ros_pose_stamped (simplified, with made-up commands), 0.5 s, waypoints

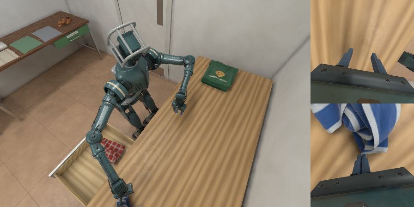R 441 -657 821, 13 -11 -99, -63 -78 0, 2. L 429 43 875, 1 0 -100, -100 -1 -1, 55. Base. Camera 646 -567 1902, -34 46 -82, 83 55 -4
right_pose: {position: {x: 0.4411, y: -0.6574, z: 0.8213}, orientation: {x: 0.939, y: -0.332, z: 0.081, w: 0.029}}
right_gripper: {position: 0.0017}
left_pose: {position: {x: 0.4288, y: 0.0427, z: 0.8749}, orientation: {x: -0.710, y: 0.705, z: -0.002, w: 0.003}}
left_gripper: {position: 0.0548}
base: {forward: 0.0000, left: 0.0000, turn_left: 0.000}

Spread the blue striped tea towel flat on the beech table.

right_pose: {position: {x: 0.4367, y: -0.6469, z: 0.8663}, orientation: {x: 0.939, y: -0.332, z: 0.081, w: 0.029}}
right_gripper: {position: 0.0000}
left_pose: {position: {x: 0.4287, y: 0.0428, z: 0.8750}, orientation: {x: -0.710, y: 0.705, z: -0.002, w: 0.003}}
base: {forward: -0.0002, left: 0.0000, turn_left: 0.000}
